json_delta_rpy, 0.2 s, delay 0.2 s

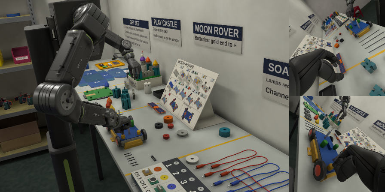R 153 -101 877, 19 18 -97, 68 68 26, 0, tips 18 37 68, 15 39 104, 5 37 62, -8 34 55, -19 32 50. L 387 358 982, 0 0 -100, -18 98 0, 26, tips 12 -20 104, 20 -58 105, 5 -58 105, -8 -34 55, -18 -33 50. Base. Camera -120 -1171 1451, 32 88 -35, 92 -38 -9

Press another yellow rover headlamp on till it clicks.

{"right": {"position": {"x": -0.8, "y": -0.1, "z": -3.6}, "index": {"index_x": 0.2, "index_y": 0.9, "index_z": -0.4}}, "left": {"position": {"x": -0.5, "y": 0.2, "z": 0.2}}}
